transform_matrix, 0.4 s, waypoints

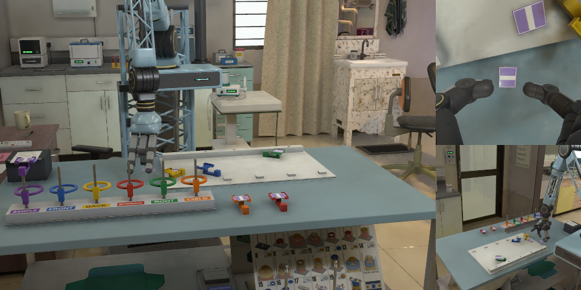R 518 -128 29, 3 -1 -100, 93 -36 3, 41, tips 0 -33 158, 30 125 157, 0 31 160, -30 119 162. Base. Camera 2092 -330 524, -93 26 -27, 27 96 -1
matrix: 0.356 0.934 0.031 0.518 0.935 -0.356 -0.007 -0.128 0.004 0.031 -1.000 0.029; gripper: 0.041; thumb: 0.000 -0.033 0.158; index: 0.030 0.125 0.157; middle: 0.000 0.031 0.160; ring: -0.030 0.119 0.162
base: 0.000 0.000 0.000

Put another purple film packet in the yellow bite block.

matrix: 0.366 0.930 0.031 0.517 0.931 -0.366 -0.009 -0.128 0.003 0.032 -0.999 0.004; gripper: 0.033; thumb: 0.000 -0.031 0.157; index: 0.030 0.124 0.158; middle: 0.000 0.028 0.159; ring: -0.030 0.124 0.158
base: 0.000 0.000 0.001
